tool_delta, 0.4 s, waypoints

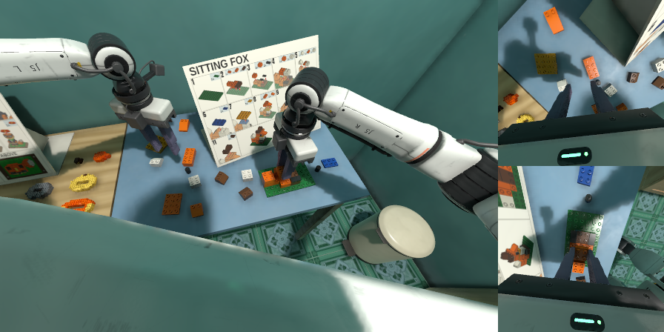R 102 454 281, 0 100 0, 27 0 -96, 30. L -246 426 341, 0 100 0, 97 0 -24, 48. Head 12 57. Camera 514, 0 84 54, 100 0 0

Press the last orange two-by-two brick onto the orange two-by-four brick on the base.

R503500506500500500470 L500500500
